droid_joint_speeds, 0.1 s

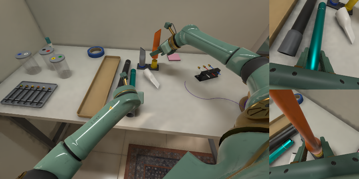R joints 41 70 -24 78 105 -55 -12, 616 -535 104, 72 19 -67, 27 -96 1, 35. L joints 63 -23 -77 63 38 -74 65, 495 -282 19, 50 -46 -74, -65 -76 3, 31. Torso joints 230. Camera 177 -50 489, 54 -42 -73, -62 -79 0

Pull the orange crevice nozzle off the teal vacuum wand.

[-0.09, -0.04, 0.02, -0.04, -0.01, 0.09, -0.10, 1.00, 0.00, -0.03, 0.00, -0.04, 0.00, 0.01, -0.01, 1.00, 0.000]
